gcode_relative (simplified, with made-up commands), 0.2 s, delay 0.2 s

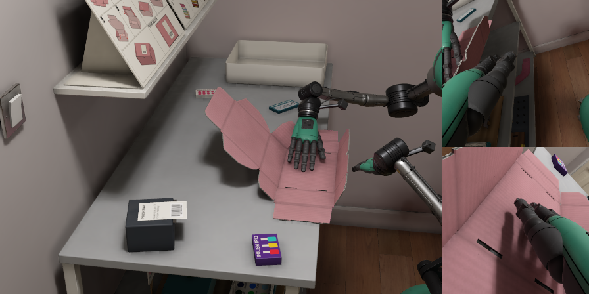R 514 -208 774, 6 13 -99, 19 97 14, 30, tips 56 104 74, 27 143 97, 4 155 100, -18 144 98, -39 120 89. L 348 36 820, -19 -12 -97, -15 98 -9, 30, tips 55 -104 74, 27 -143 97, 4 -154 102, -18 -145 97, -40 -123 85. Base. Camera 809 1493 1706, -2 -89 -45, -100 3 -2

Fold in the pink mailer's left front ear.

T1 G91 G1 X0.0 Y0.0 Z0.0 A0.0 B0.0 C0.0 S15.2
T1 M100 (middle) -0.1 -1.2 0.2
T2 G91 G1 X9.9 Y44.3 Z-10.8 A-4.0 B3.9 C-4.7 S29.6
